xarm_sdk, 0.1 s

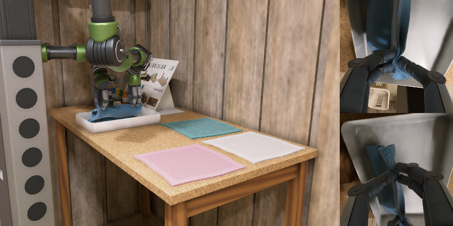R 420 52 880, 1 3 -100, -19 -98 -3, 0, tips 0 -7 142, 12 7 144, -12 7 144. L 270 81 878, 1 7 -100, -19 -98 -7, 1, tips 0 9 142, 12 -9 145, -12 -9 145. Base. Camera -479 -1083 1167, 69 69 -22, 71 -71 1
right.set_servo_cartesian([419.9, 52.3, 879.7, -178.2, -0.2, -10.9])
right.set_gripper_position(0)
right.move_thumb(0.0, -7.4, 141.8)
right.move_index(11.5, 7.0, 144.0)
right.move_middle(-11.5, 7.3, 144.0)
left.set_servo_cartesian([270.3, 81.3, 878.3, -176.1, 0.2, -10.7])
left.set_gripper_position(7)
left.move_thumb(0.0, 9.0, 142.3)
left.move_index(11.5, -9.2, 144.7)
left.move_middle(-11.5, -9.0, 144.9)
base.move(0.0, 0.0, 0.0)

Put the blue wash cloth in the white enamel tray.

right.set_servo_cartesian([416.7, 35.7, 870.1, -177.6, 0.0, -10.9])
right.move_thumb(0.0, 9.5, 132.6)
right.move_index(11.5, -6.5, 137.8)
right.move_middle(-11.5, -5.8, 137.7)
left.set_servo_cartesian([267.1, 64.7, 868.8, -175.7, 0.0, -10.7])
left.set_gripper_position(0)
left.move_thumb(0.0, -9.7, 132.2)
left.move_index(11.5, 5.5, 138.2)
left.move_middle(-11.5, 6.9, 137.6)
base.move(0.1, -0.1, 0.0)
